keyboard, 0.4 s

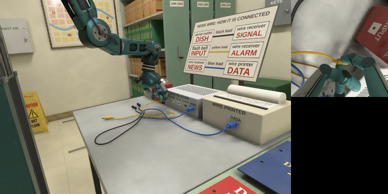R 53 253 829, 37 92 15, 85 -40 34, 20, tips 0 30 105, 10 6 149, -13 7 151. Base. Camera 298, -2 27 96, 100 8 0

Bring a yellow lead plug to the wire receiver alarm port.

> d5 w3 x15
